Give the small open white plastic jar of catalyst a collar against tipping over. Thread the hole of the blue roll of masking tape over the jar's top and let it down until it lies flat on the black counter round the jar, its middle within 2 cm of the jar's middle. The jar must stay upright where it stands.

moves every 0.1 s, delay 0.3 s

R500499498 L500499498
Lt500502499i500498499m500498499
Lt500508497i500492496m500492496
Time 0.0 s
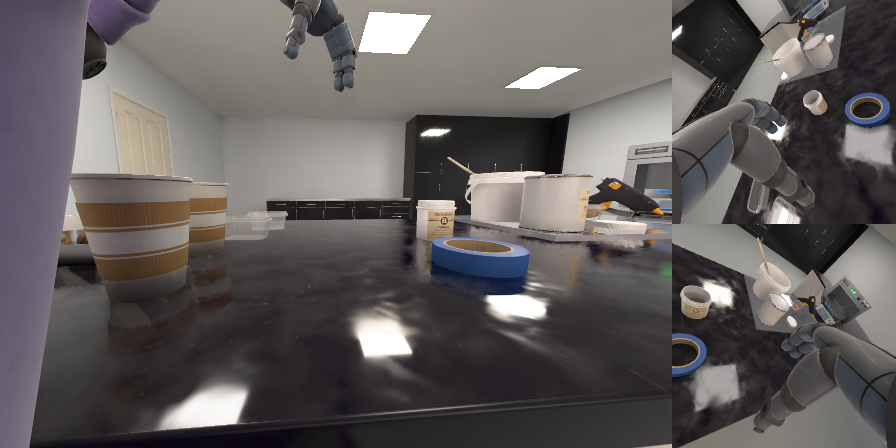C508 R576455291500600501565500576083t517489604i526592607m507592607e591440209 L495457334500600499435500424083t517511604i526408607m507408607e415452322

Lt499514492i500485491m500485491
Lt498516489i500484489m500484489
L500498499t499513489i500486489
Lm500492493
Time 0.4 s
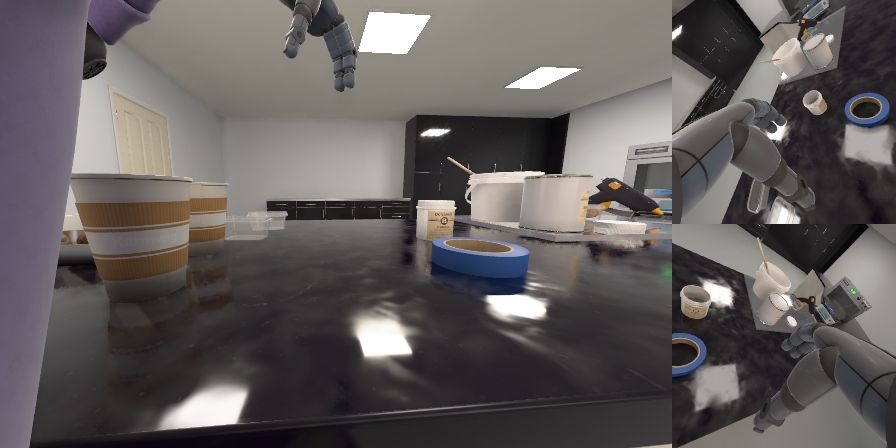C508 R576455291500600501565500576083t517489604i526592607m507592607e591440209 L495457334500600499435499424083t517513603i526406606m507406606e415452322

Lt500504496
Lt501502498
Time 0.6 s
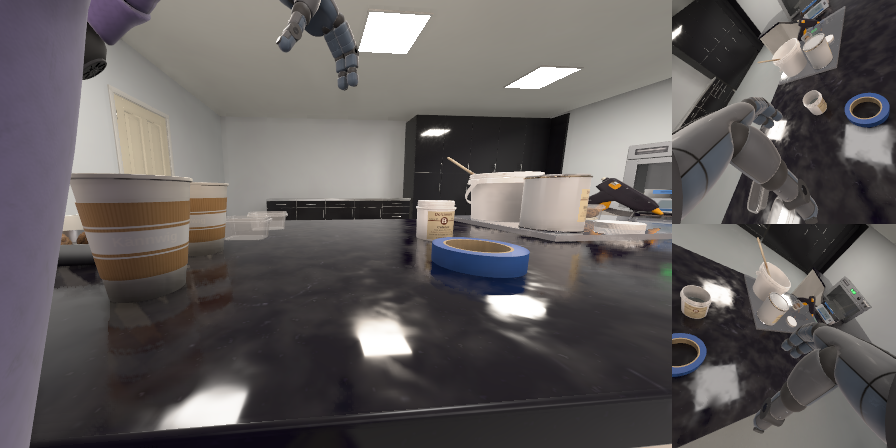C508 R576455291500600501565500576083t517489604i526592607m507592607e591440209 L495457334500600499435499424083t516523598i526395599m507395599e415452322

Lm500499499
L501499495500498500500
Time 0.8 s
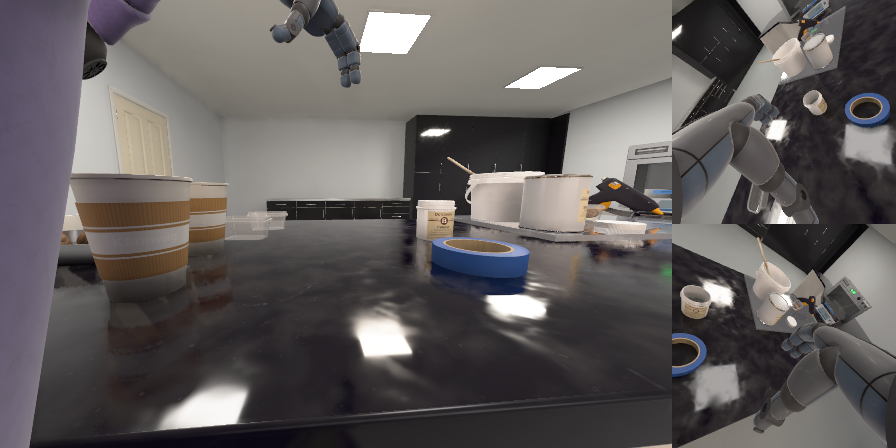C508 R576455291500600501565500576083t517489604i526592607m507592607e591440209 L495457334500600499435499424083t516529592i526389594m507389594e415452322

L504499490500495500500
L509500485500491501500
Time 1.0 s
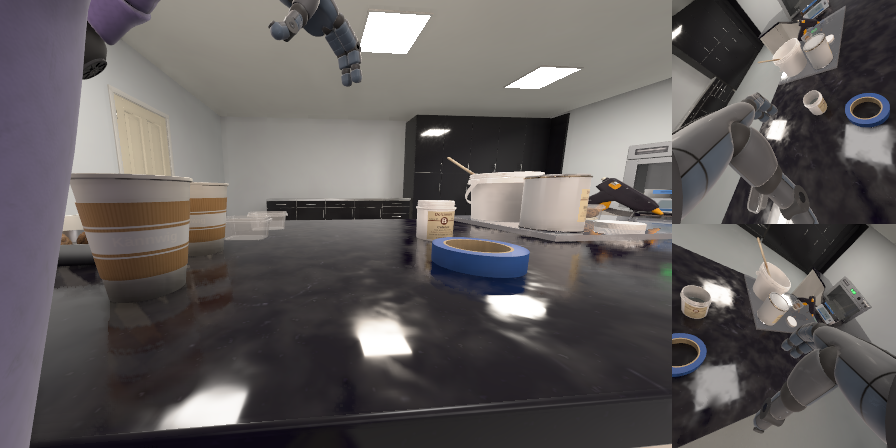C508 R576455291500600501565500576083t517489604i526592607m507592607e591440209 L495457334500600499435499424083t516530591i526388592m507388592e415452322

L512501480500487501500
L515504478499485500500
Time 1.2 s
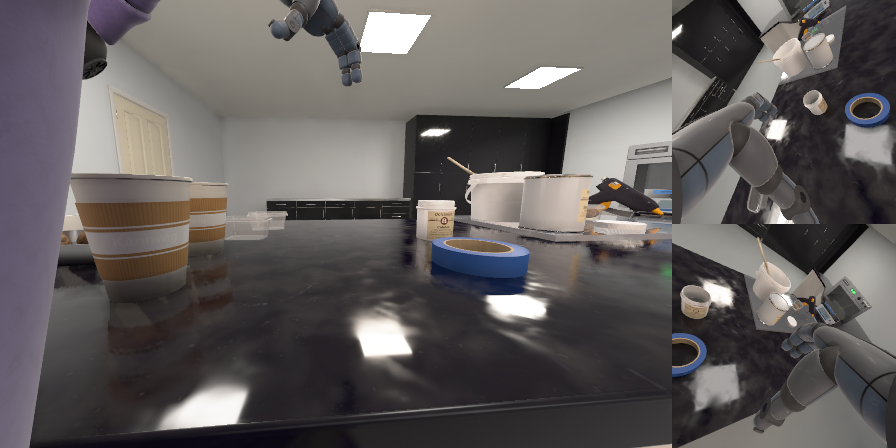C508 R576455291500600500565500576083t517489604i526592607m507592607e591440209 L495457334500600499436499423083t516531591i526387592m507387592e415451322

L517506477499484499500e521485498
L518510478499483498500e519482495
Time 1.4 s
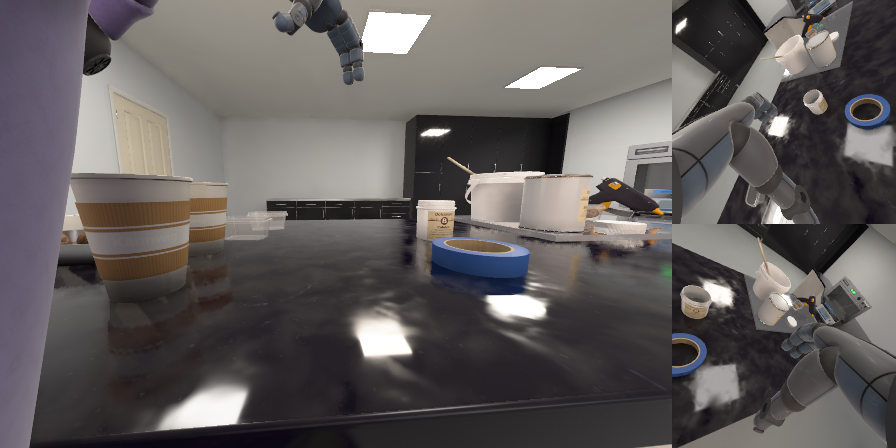C508 R576455291500600500565500576083t517489604i526592607m507592607e591440209 L497457331499600499441499419083t517531591i526387592m507387592e418450322

L519512480499483496500e519486496
L519516483498484494500e523495500
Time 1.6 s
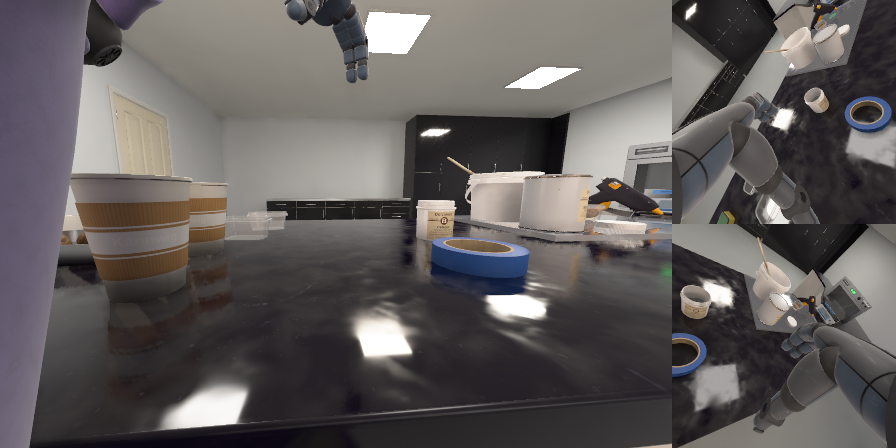C508 R576455291500600500565500576083t517489604i526592607m507592607e591440209 L500458326499600498450498413083t517531591i526387592m507387592e422447322

L520519486498484493500e524501503
L521523489499485491500
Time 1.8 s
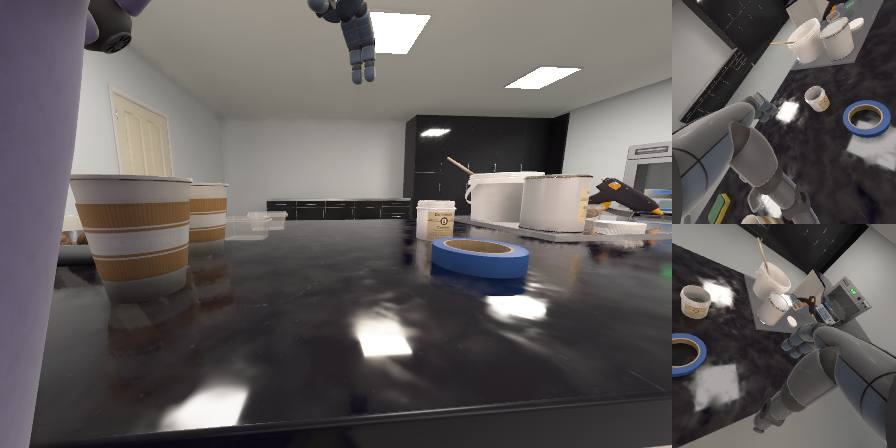C508 R576455291500600501565500576083t517489604i526592607m507592607e591441209 L504460322501600498462498408083t517531591i526387592m507387592e426443320

L521526491500486490500
L521529494501487489500
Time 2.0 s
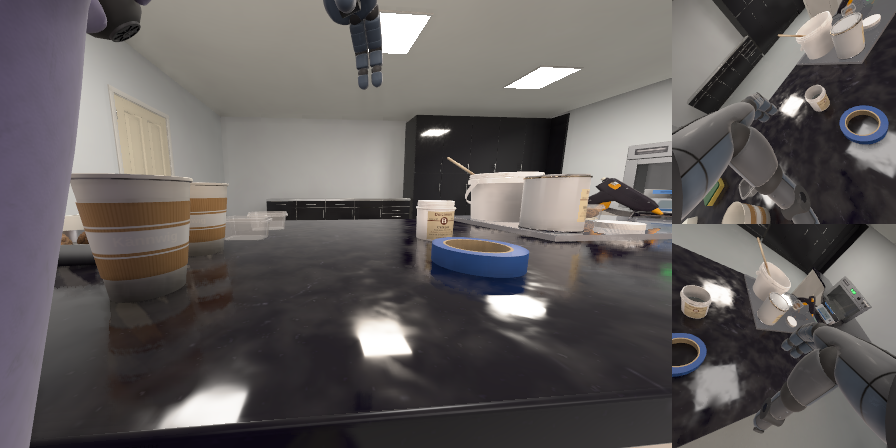C508 R576455291500600500565500576083t517489604i526592607m507592607e591441209 L509465317507600496476498403083t517531591i526387592m507387592e433441321

L522532497501488487500
L523535501501490485500
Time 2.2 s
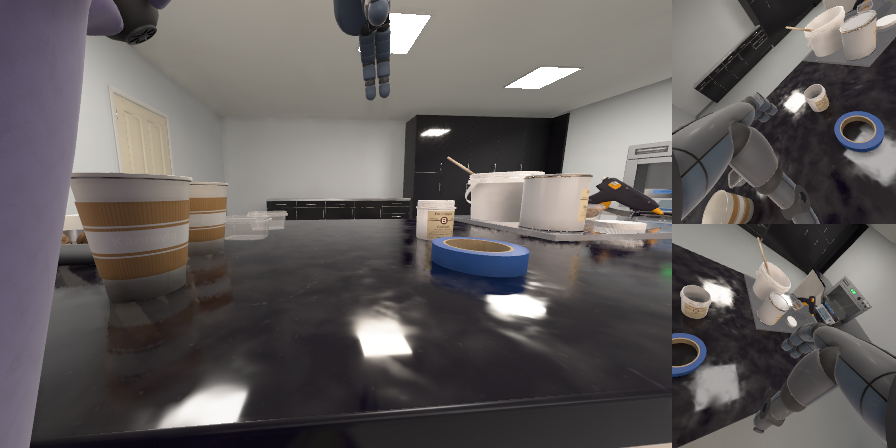C508 R576455291500600500565500576083t517489604i526592607m507592607e591440209 L513469316512599497484499401083t517531591i526387592m507387592e435442321

L524537505501492484500
L523539508502495483500e510524509
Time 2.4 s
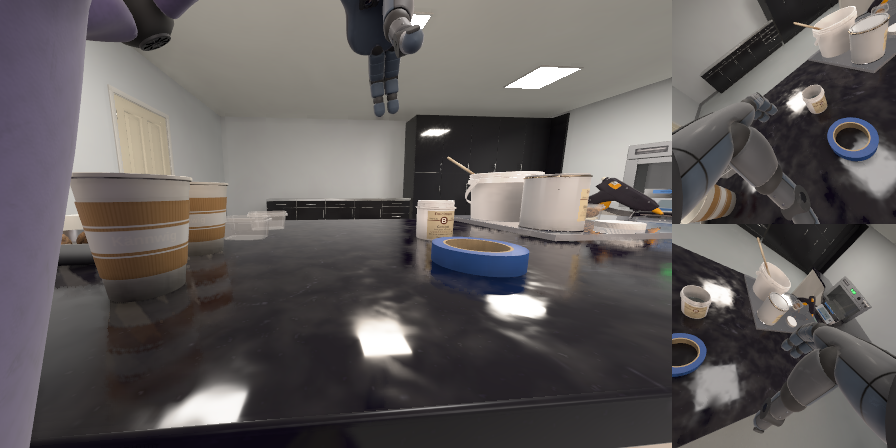C508 R576455291500600501565500576083t517489604i526592607m507592607e591440209 L518475315519598499494500400083t517531591i526387592m507387592e439443322

L523540511502497483500e507526510
L520536513501499484500
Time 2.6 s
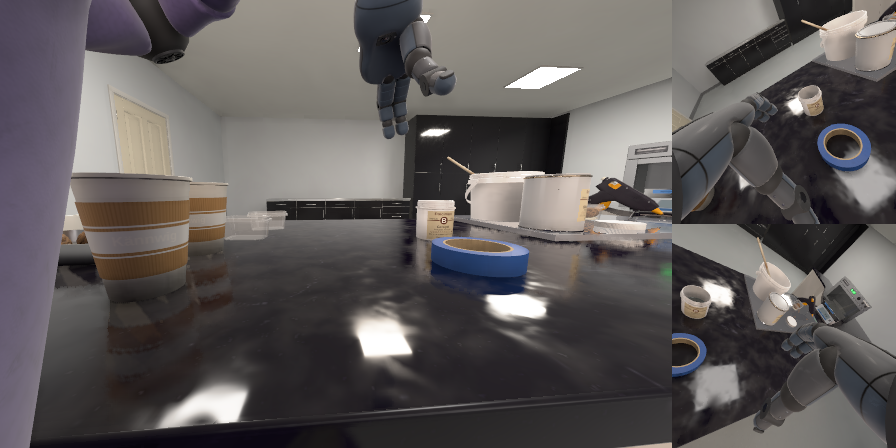C508 R576455291500600501565500576083t517489604i526592607m507592607e590440209 L523483315530595501502501400083t517531591i526387592m507387592e442447324

L516529512500501486500
L511522510500502489500
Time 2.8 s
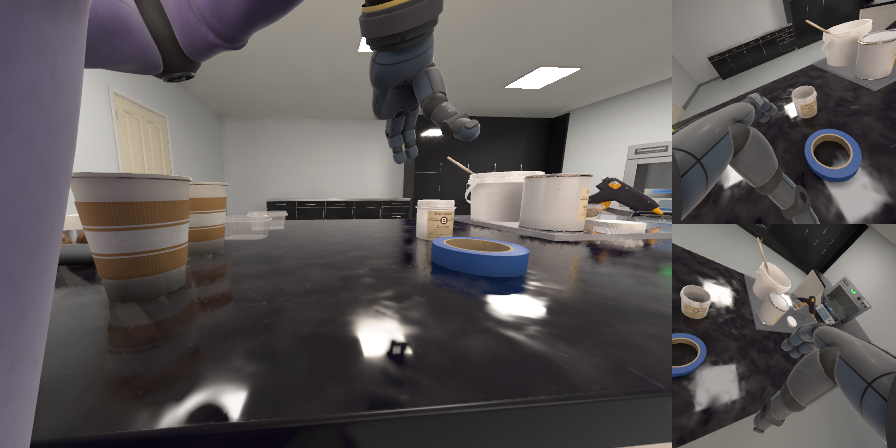C508 R576454291500600501565500576083t517489604i526592607m507592607e591440209 L529491317541591504506502400083t517531591i526387592m507387592e445452325

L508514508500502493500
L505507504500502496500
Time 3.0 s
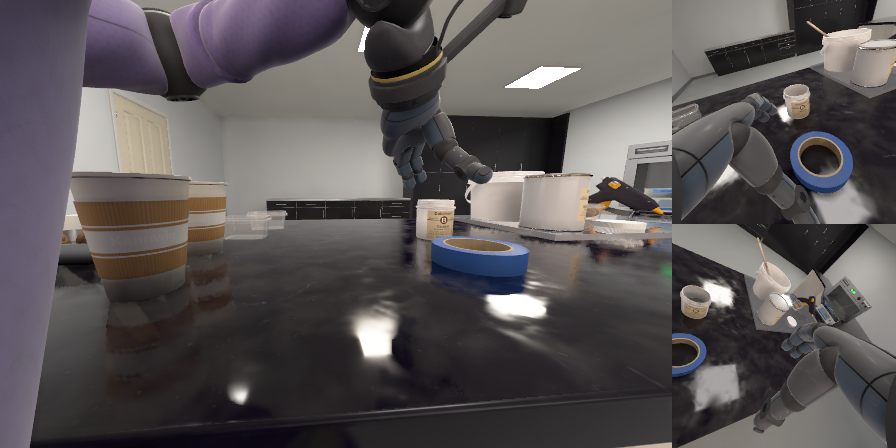C508 R576454291500600501565500576083t517489604i526592607m507592607e590440209 L533500320552586505508501400083t517531591i526387592m507387592e446458327

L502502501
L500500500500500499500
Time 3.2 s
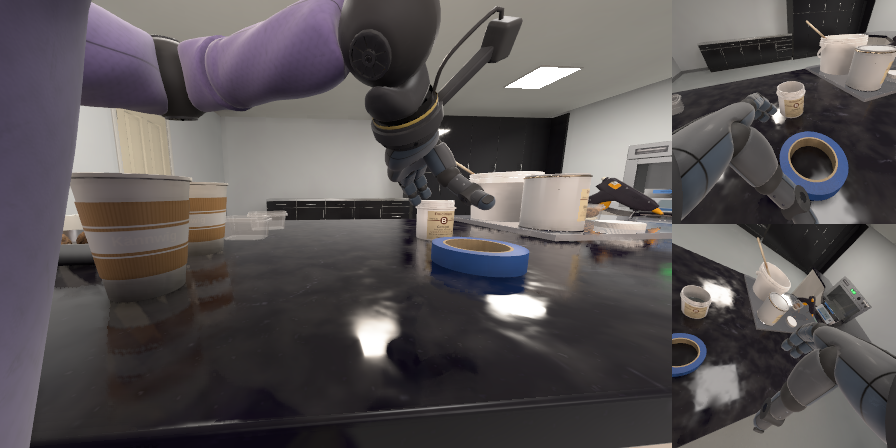C508 R576455291500600501565500576083t517489604i526592607m507592607e591440209 L536505322559581504506500400083t517531591i526387592m507387592e445463329

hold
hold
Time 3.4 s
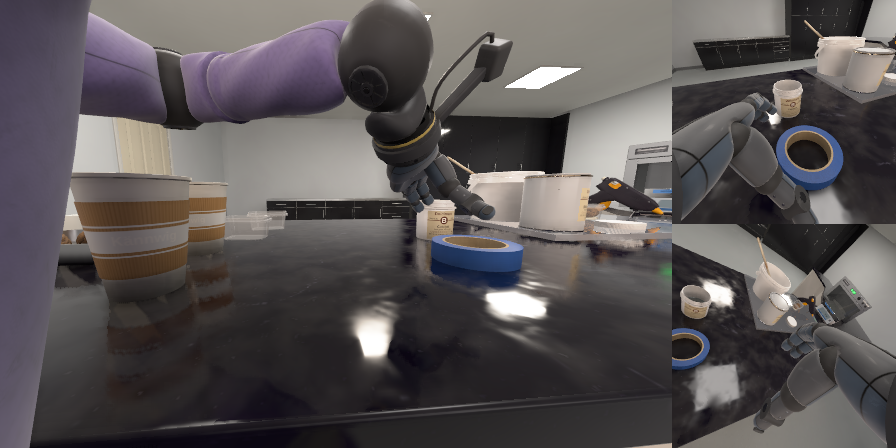C508 R576455291500600501565500576083t517489604i526592607m507592607e591440209 L538507323561579503505500400083t517531591i526387592m507387592e444466329

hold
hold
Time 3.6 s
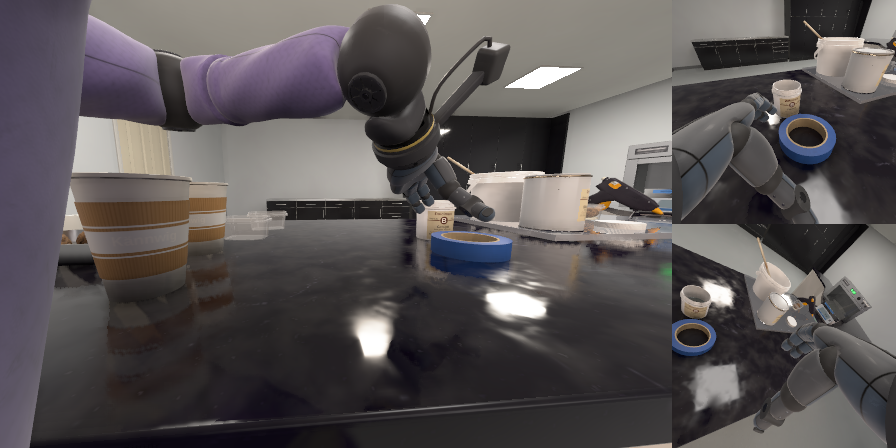C508 R576455291500600501565500576083t517489604i526592607m507592607e591440209 L538508323562579503504500400083t517531591i526387592m507387592e444466329

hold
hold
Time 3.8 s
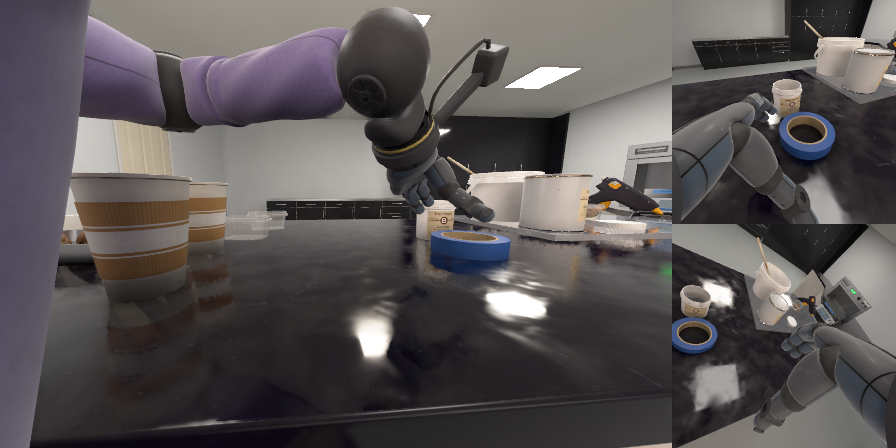C508 R576455291500600501565500576083t517489604i526592607m507592607e591440209 L538508323562578503505500400083t517531591i526387592m507387592e444466329

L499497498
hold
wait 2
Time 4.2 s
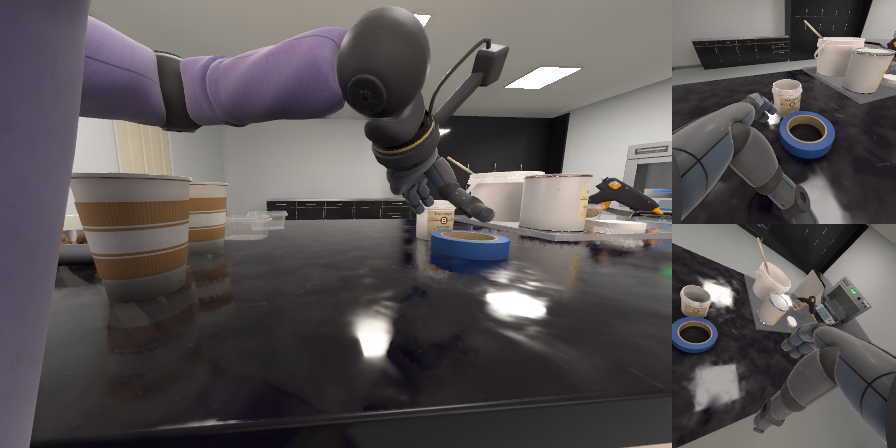C508 R576455291500600501565500576083t517489604i526592607m507592607e591440209 L538508323562579503505500400083t517531591i526387592m507387592e444466329

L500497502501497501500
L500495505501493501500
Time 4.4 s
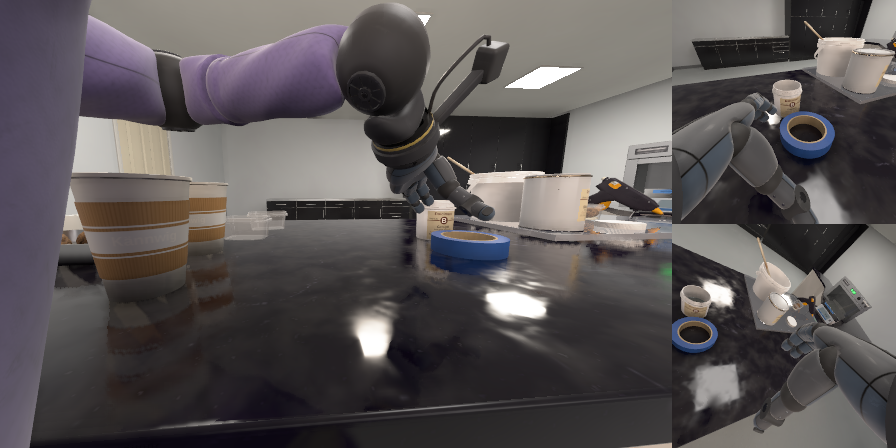C508 R576455291500600501565500576083t517489604i526592607m507592607e591440209 L538507323562579503505500400083t517531591i526387592m507387592e444466329

L502491508500489501500e514493497
L505488511499486502500e518490496
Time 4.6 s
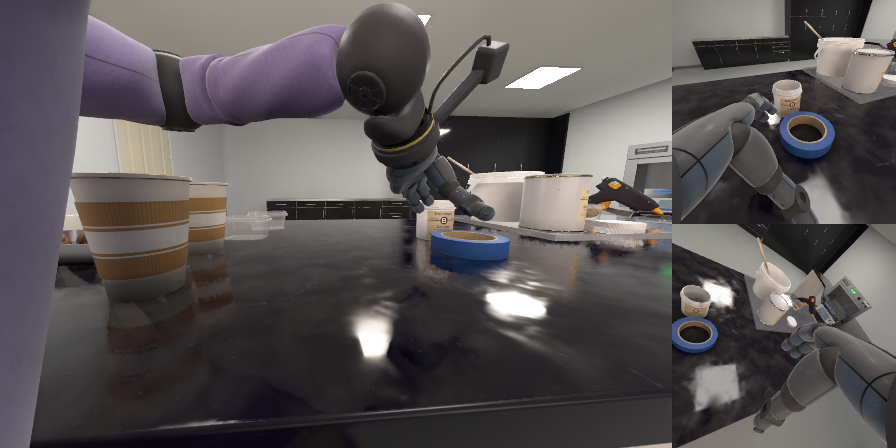C508 R576455291500600501565500576083t517489604i526592607m507592607e591440209 L538507323562579503505500400083t517531591i526387592m507387592e444466329

L511491513499485502500e526492494
L516498513499484501500
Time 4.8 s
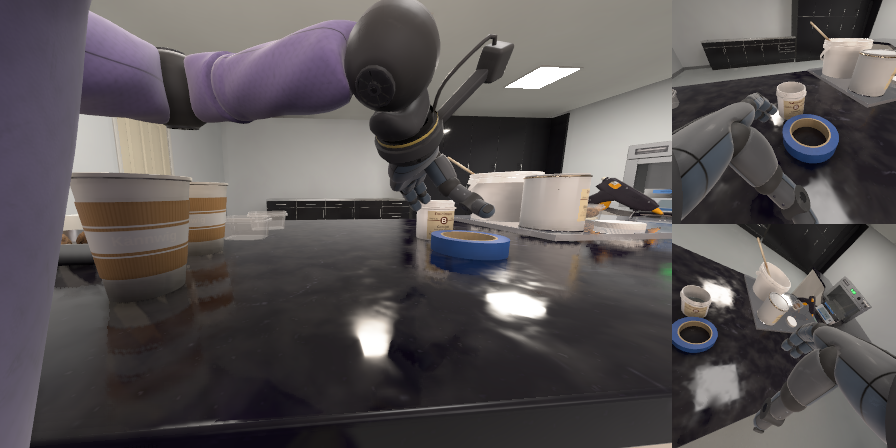C508 R576455291500600501565500576083t517489604i526592607m507592607e591440209 L538506325561579507511501401083t517531591i526387592m507387592e445465329

L513505510500485501500
L507509506500487502500
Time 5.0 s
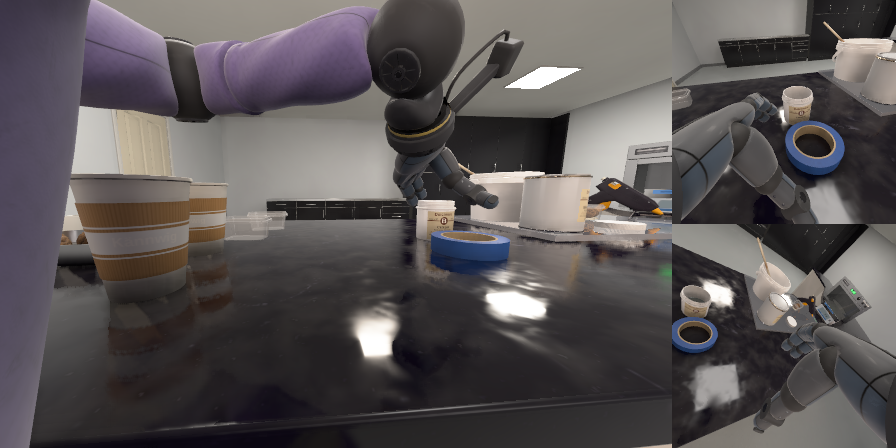C508 R576455291500600501565500576083t517489604i526592607m507592607e591440209 L539504328558580513522500403083t517531591i526387592m507387592e449463328

L503508504500491502500
L501505502500494501500
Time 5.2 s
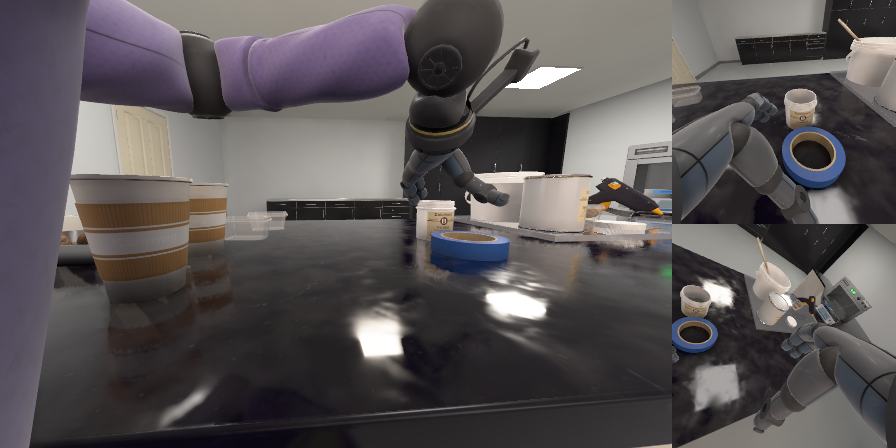C508 R576455291500600501565500576083t517489604i526592607m507592607e591440209 L543505331556581520534500406083t517531591i526387592m507387592e455462327

L500503500
L499501500500499500500
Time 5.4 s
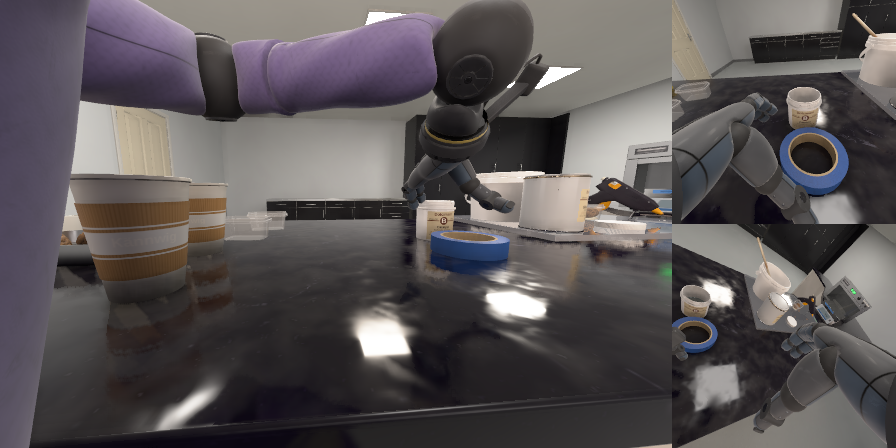C508 R576455291500600500565500576083t517489604i526592607m507592607e590440209 L544507333552582524542500409083t517531591i526387592m507387592e460463326

L499499500
hold
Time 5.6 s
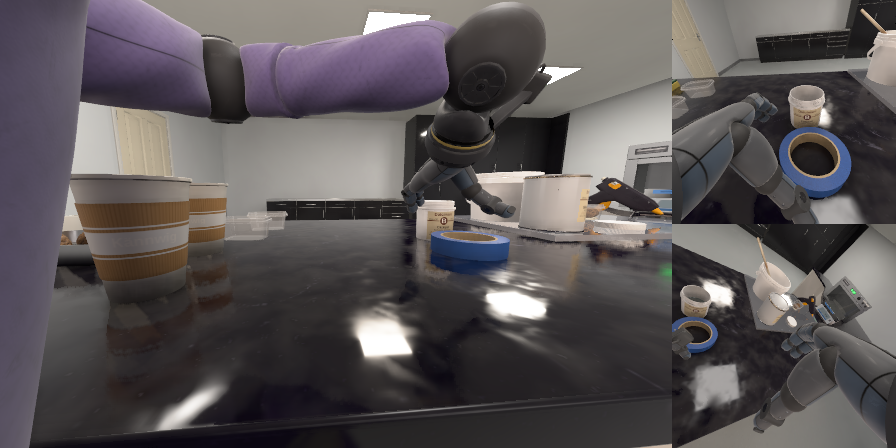C508 R576455291500600501565500576083t517489604i526592607m507592607e590440209 L544508333551582526545500411083t517531591i526387592m507387592e463464325

hold
hold
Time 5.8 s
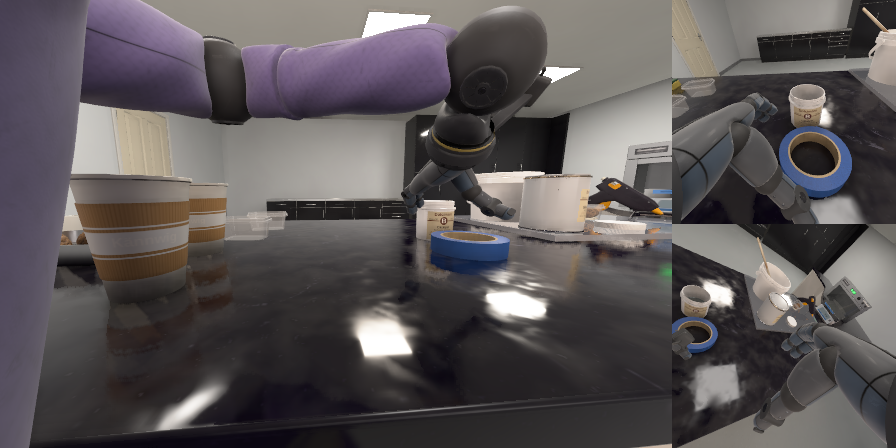C508 R576455291500600501565500576083t517489604i526592607m507592607e590440209 L544509334551582526545500411083t517531591i526387592m507387592e463465325

hold
L504505502
L508512504
L512518506
L514521507
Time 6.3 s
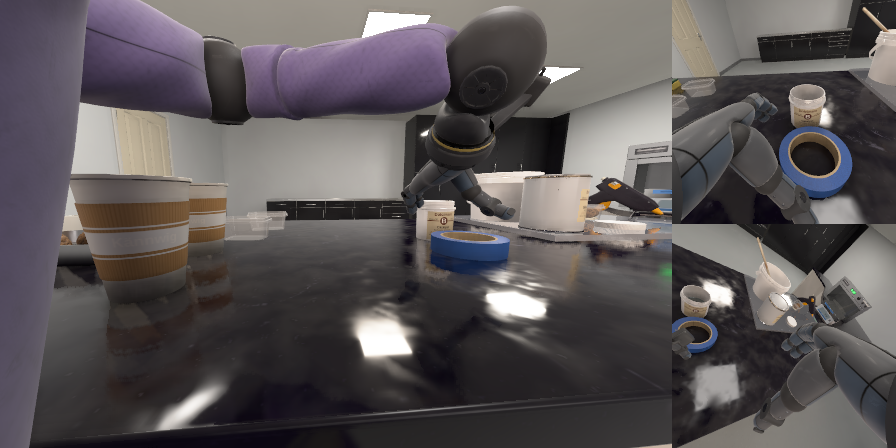C508 R576455291500600501565500576083t517489604i526592607m507592607e591440209 L544509334551582526545500411083t517531591i526387592m507387592e463465325

L512518506e514510496
L509513504
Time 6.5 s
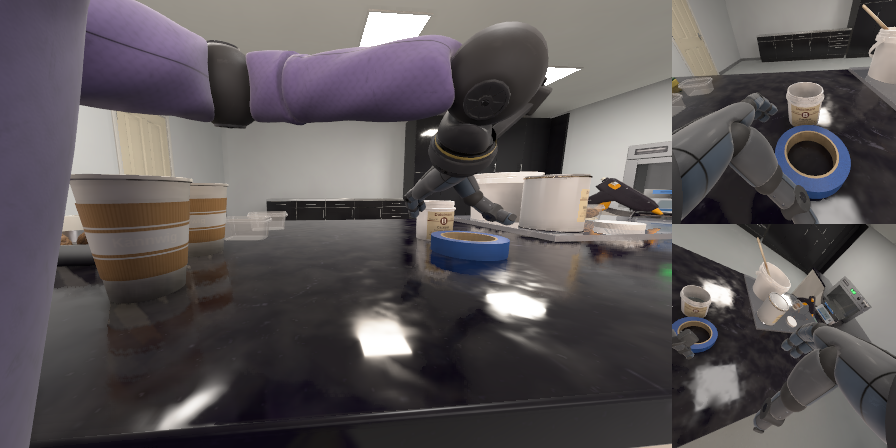C508 R576455291500600501565500576083t517489604i526592607m507592607e591440209 L547512335551582526546500411083t517531591i526387592m507387592e466468325

L505507502
L502504501
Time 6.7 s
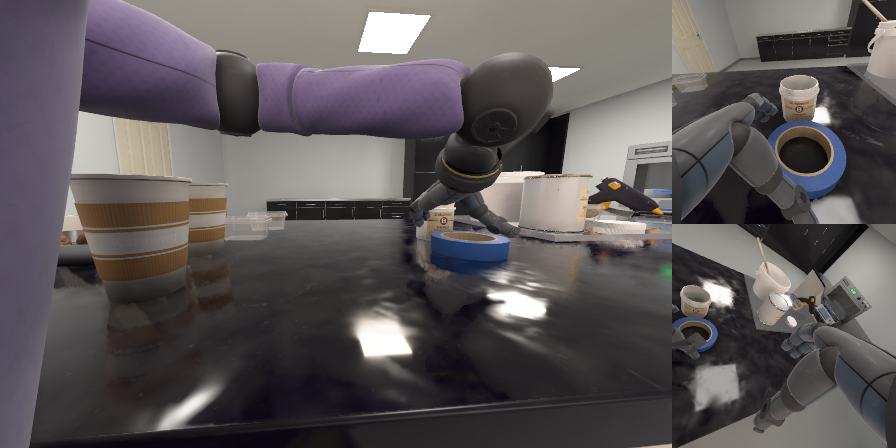C508 R576455291500600501565500576083t517489604i526592607m507592607e590440209 L549516336551582526545500411083t517531591i526387592m507387592e467469325

L501501500
hold
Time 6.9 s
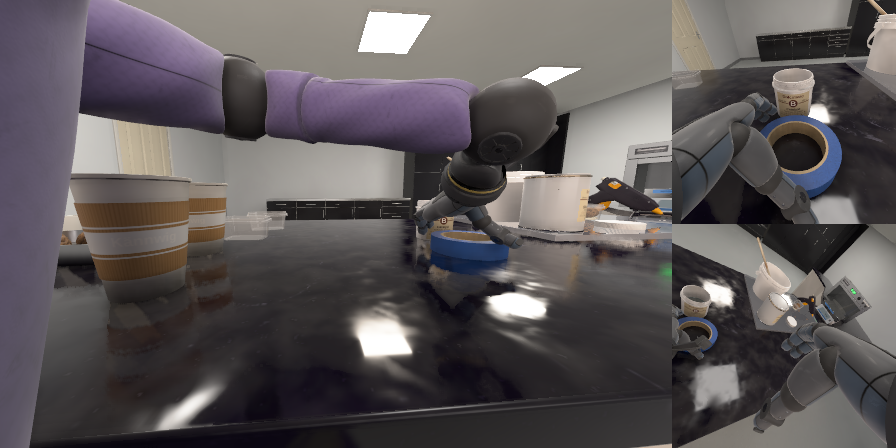C508 R576455291500600501565500576083t517489604i526592607m507592607e590440209 L551519338551582526545500411083t517531591i526387592m507387592e469470324

hold
hold
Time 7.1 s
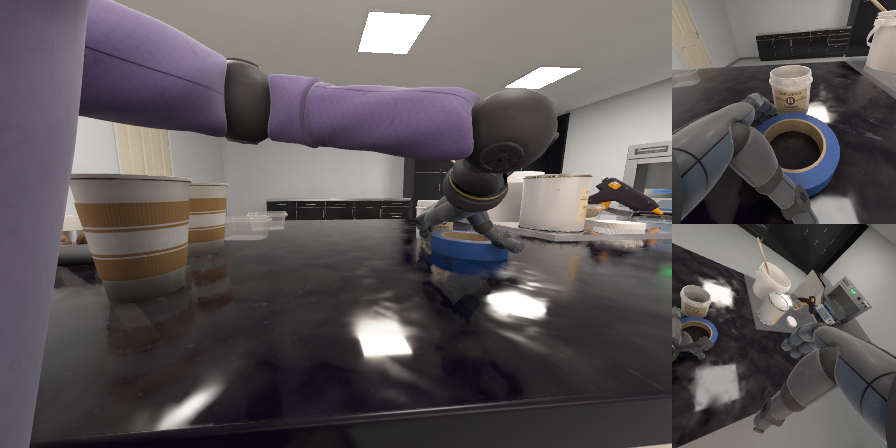C508 R576455291500600501565500576083t517489604i526592607m507592607e590440209 L552521338551582526545500411083t517531591i526387592m507387592e470471324

Lt500494506i500512509m500512509
Lt500489509
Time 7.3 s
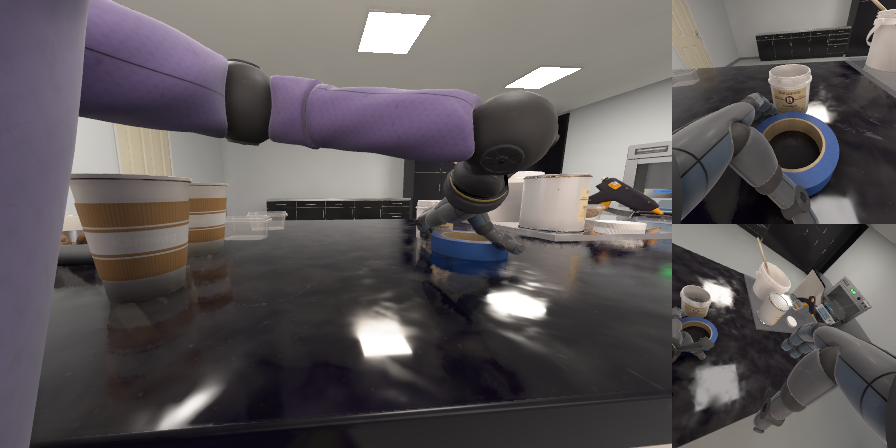C508 R576455291500600501565500576083t517489604i526592607m507592607e590440209 L552521338551582526545500411083t517531591i526387592m507387592e470472324

Li500512509m500512509
Lt500494505i500499499m500512508
Lt501504497i500497497m500513507
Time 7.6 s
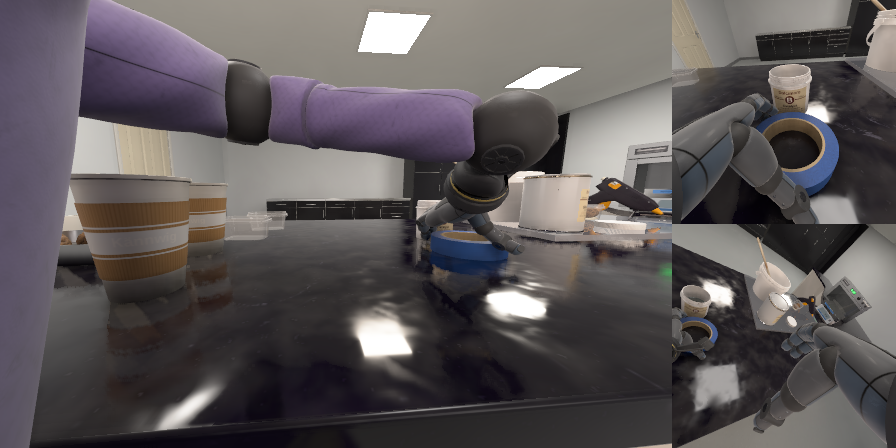C508 R576455291500600501565500576083t517489604i526592607m507592607e590440209 L552521338551582526545500411083t517529593i526392596m507392596e470472324

Lt501506494m500514506
hold
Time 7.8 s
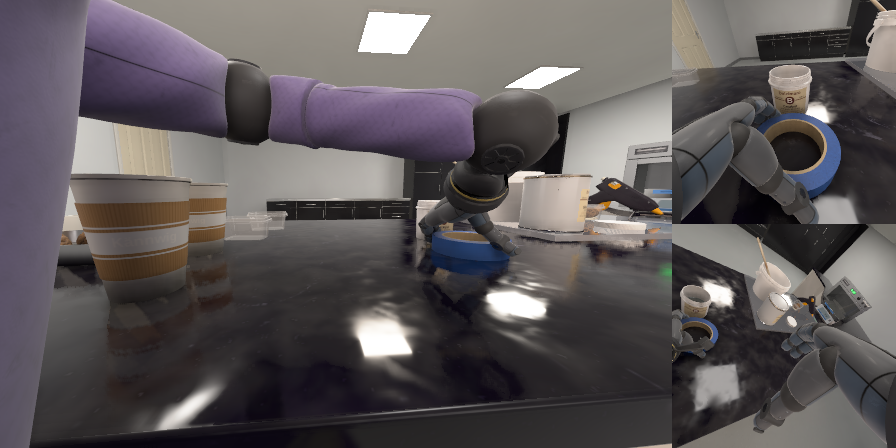C508 R576455291500600501565500576083t517489604i526592607m507592607e591440209 L552521338551582526545500411083t516524597i526396600m507396600e470471324

hold
hold
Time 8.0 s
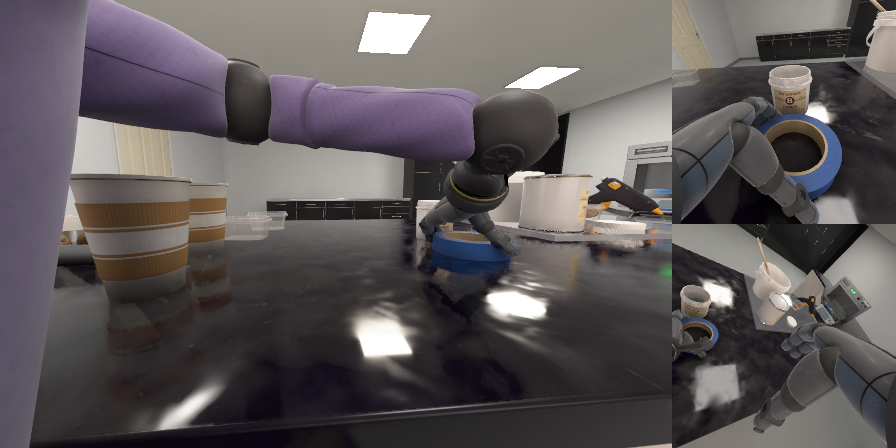C508 R576455291500600501565500576083t517489604i526592607m507592607e590440209 L552521338551582526545501411083t517525597i526397601m507397601e470471324

hold
hold
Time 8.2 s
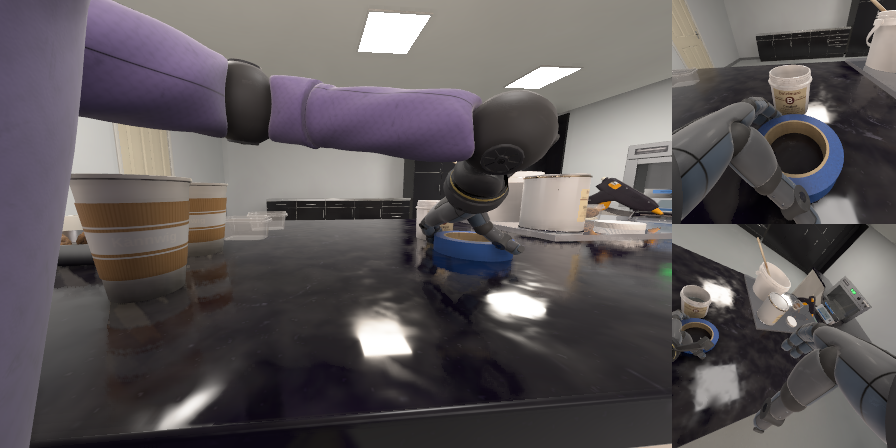C508 R576455291500600501565500576083t517489604i526592607m507592607e591440209 L552521338551582526545501411083t517530592i526399601m507399601e470471324

Lt499497502i500503501m500501500
Lt499489507i500510503m500505502
Lt500482511i500517504m500509503
Lt500481511i500519504m500510503
